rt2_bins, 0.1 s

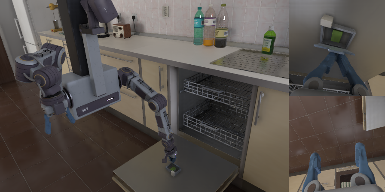R 349 -301 928, 0 0 -100, 0 100 0, 72. L 309 328 327, -1 24 -97, -100 -1 1, 0. Base. Camera 1025 -491 1316, -68 59 -43, 68 73 -7

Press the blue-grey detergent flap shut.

0 128 128 128 128 128 128 0 128 124 121 128 128 128 255 128 128 128
